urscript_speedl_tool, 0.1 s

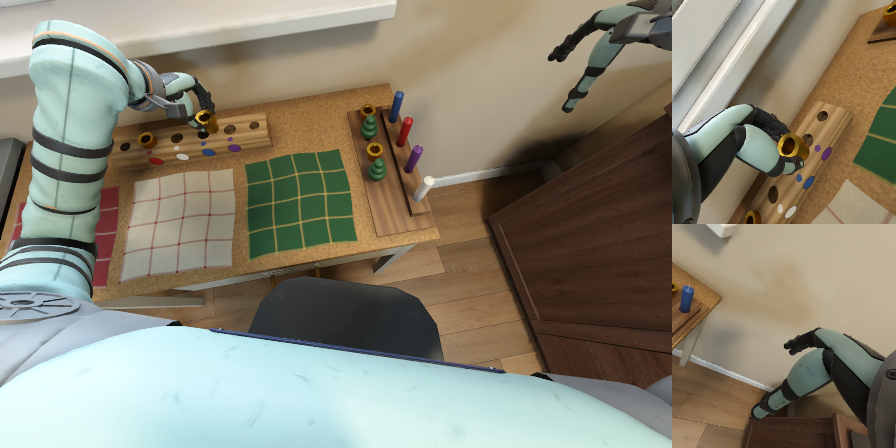R 330 274 314, 0 100 0, 12 0 99, 81, tips 13 -10 103, 18 89 104, 3 90 105. L -271 374 348, 1 100 0, -13 0 -99, 28, tips 13 -18 104, 18 -59 106, 3 -58 105. Base. Head 7 59. Camera 1258, -3 95 31, 100 3 0

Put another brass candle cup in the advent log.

speedl(in_tool([0.000, 0.000, 0.000, 0.00, 0.00, 0.00]), a=5) # right
rq_move(0) # right
set_thumb([0.000, 0.000, 0.000]) # right
set_index([0.000, 0.000, 0.000]) # right
set_middle([0.000, 0.000, 0.000]) # right
speedl(in_tool([-0.201, -0.002, 0.015, -0.01, -0.02, -0.38]), a=5) # left
rq_move(213) # left
set_thumb([0.000, 0.000, 0.000]) # left
set_index([0.000, 0.000, 0.000]) # left
set_middle([0.000, 0.000, 0.000]) # left
set_base([0.000, 0.000, 0.00])
set_head([0.00, 0.00])
